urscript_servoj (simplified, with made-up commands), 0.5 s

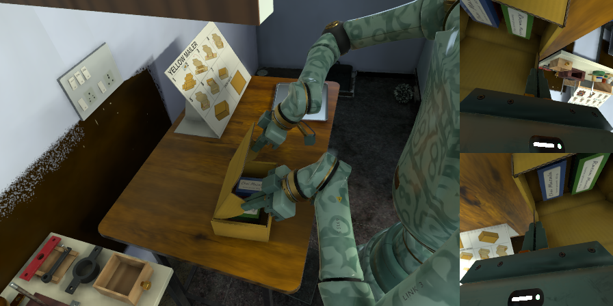R joints 73 25 -88 113 62 -103 117, 501 -52 146, 59 5 -81, -6 100 2, 2. L joints 35 31 -65 126 22 -115 114, 469 138 141, 81 13 -57, -17 98 -2, 2. Torso joints 319. Base. Camera 295 527 730, 32 -64 -70, -93 -33 -13
right: servoj([1.2670, 0.4437, -1.5365, 1.9677, 1.0792, -1.8016, 2.0427])
right: rq_move(251)
left: servoj([0.6138, 0.5429, -1.1337, 2.1945, 0.3905, -2.0112, 1.9882])
left: rq_move(251)
set_torso([0.319])
set_base([0.000, 0.000, 0.0000])

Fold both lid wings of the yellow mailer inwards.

right: servoj([1.1096, 0.4647, -1.6838, 2.0363, 0.5457, -1.7946, 2.2097])
right: rq_move(255)
left: servoj([0.5684, 0.5727, -1.3939, 2.0528, -0.1505, -1.8654, 2.1855])
left: rq_move(255)
set_base([0.000, 0.000, 0.0003])
